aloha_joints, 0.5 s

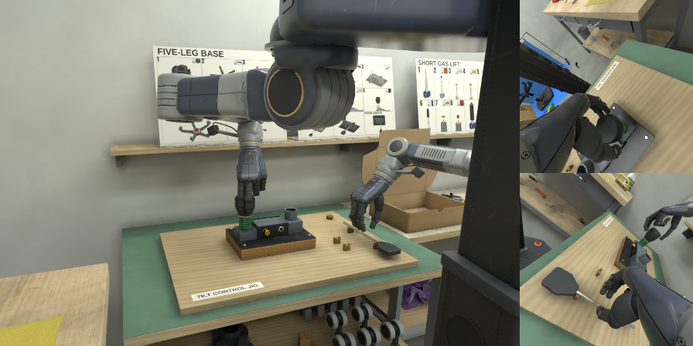R joints 35 52 -71 69 84 -82 -76, 486 -104 71, 0 0 -100, -19 98 0, 21, tips 15 29 124, 23 65 125, 6 65 125, -10 41 66, -21 39 59. L joints 35 87 -98 67 99 -102 -155, 504 249 159, 26 -3 -97, 96 -11 26, 62, tips 15 -9 125, 24 -85 125, 6 -85 125, -10 -42 59, -22 -41 53. Torso joints 607. Base. Camera -419 366 448, 96 -16 -22, -17 -99 1
[0.619, 1.516, -1.705, 1.168, 1.732, -1.774, -2.702, 0.64, 0.015, -0.009, 0.125, 0.024, -0.085, 0.125, 0.006, -0.085, 0.125, -0.010, -0.042, 0.059, -0.022, -0.041, 0.053, 0.615, 0.915, -1.237, 1.207, 1.469, -1.432, -1.334, 0.22, 0.015, 0.029, 0.124, 0.023, 0.065, 0.125, 0.006, 0.065, 0.125, -0.010, 0.041, 0.066, -0.021, 0.039, 0.059, 0.607, 0.000, 0.000, 0.000]

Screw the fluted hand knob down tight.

[0.729, 1.480, -1.647, 1.167, 1.878, -1.585, -1.900, 0.61, 0.015, -0.010, 0.125, 0.023, -0.084, 0.125, 0.006, -0.084, 0.125, -0.010, -0.041, 0.064, -0.021, -0.039, 0.059, 0.616, 0.915, -1.237, 1.209, 1.469, -1.432, -1.333, 0.22, 0.015, 0.028, 0.124, 0.023, 0.064, 0.125, 0.006, 0.065, 0.125, -0.010, 0.041, 0.067, -0.021, 0.039, 0.059, 0.607, 0.000, 0.000, 0.000]
